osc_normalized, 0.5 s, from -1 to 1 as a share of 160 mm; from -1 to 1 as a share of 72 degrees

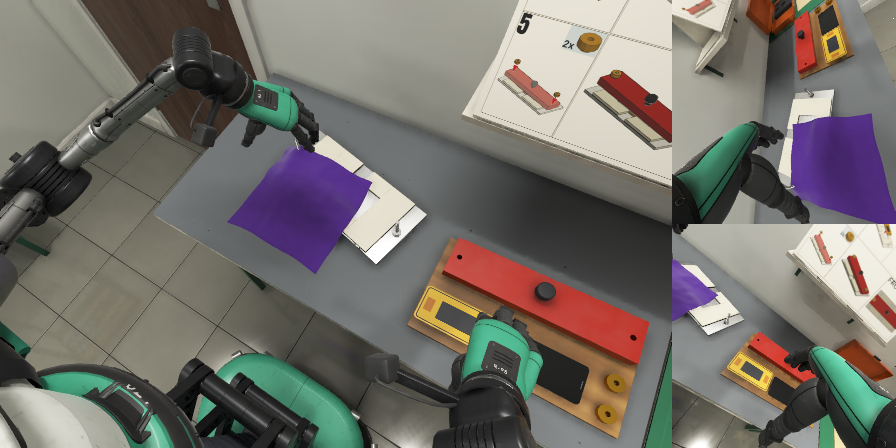R 371 -313 234, 0 0 -100, 100 0 0, 96, tips 15 -12 123, 21 106 124, 4 106 125, -13 107 122, -28 104 102. L 548 126 220, 4 24 -97, -52 83 18, 96, tips 15 12 123, 21 -106 124, 4 -106 125, -13 -107 122, -28 -104 102. Base. Camera 250 -245 783, 33 31 -89, 52 -85 -10

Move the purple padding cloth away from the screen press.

[0.000, 0.000, 0.000, 0.000, 0.000, 0.000, -1.00, 0.000, 0.000, 0.000, 0.000, 0.000, 0.000, 0.000, 0.000, 0.000, 0.000, 0.000, 0.000, 0.000, 0.000, 0.000, -0.214, 0.275, 0.212, -0.085, 0.062, -0.256, -1.00, 0.000, 0.000, 0.000, 0.000, 0.000, 0.000, 0.000, 0.000, 0.000, 0.000, 0.000, 0.000, 0.000, 0.000, 0.000, 0.000, 0.000, 0.000]
